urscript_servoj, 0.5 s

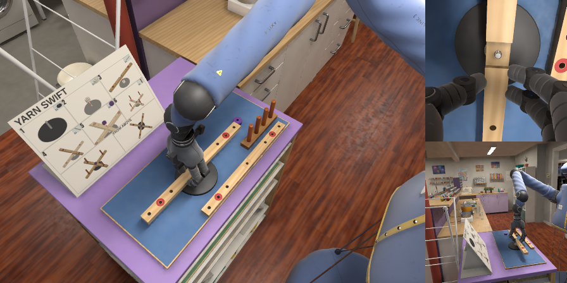R joints 121 1 -120 95 -59 28 10, 725 159 81, 0 0 -100, -99 11 0, 23, tips 0 -23 176, 15 23 178, -15 23 178. Torso joints 591. Camera 408 523 908, 31 -50 -81, -85 -53 0
servoj([2.1106, 0.0192, -2.0882, 1.6614, -1.0268, 0.4929, 0.1765])
rq_move(216)
set_thumb([0.000, -0.023, 0.176])
set_index([0.015, 0.023, 0.178])
set_middle([-0.015, 0.023, 0.178])
set_torso([0.591])

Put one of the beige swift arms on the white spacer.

servoj([2.0983, 0.0185, -2.0921, 1.6626, -1.0235, 0.4795, 0.1781])
rq_move(240)
set_thumb([0.000, 0.005, 0.162])
set_index([0.015, -0.002, 0.168])
set_middle([-0.015, -0.001, 0.168])
